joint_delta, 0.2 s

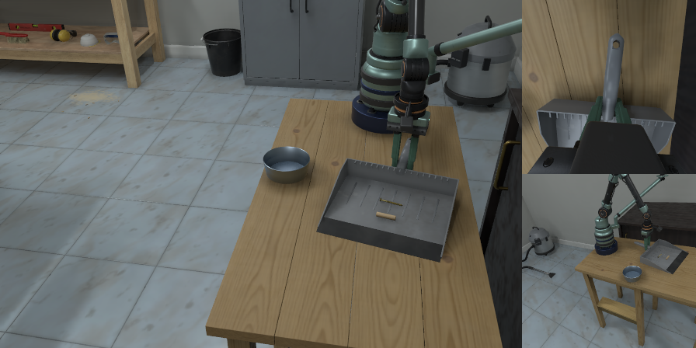R joints -53 20 133 27 -160, 187 247 784, 0 0 -100, -55 84 0, 22. Camera 961 906 1427, -44 -71 -55, -84 55 -4

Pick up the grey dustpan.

R500467503526499479
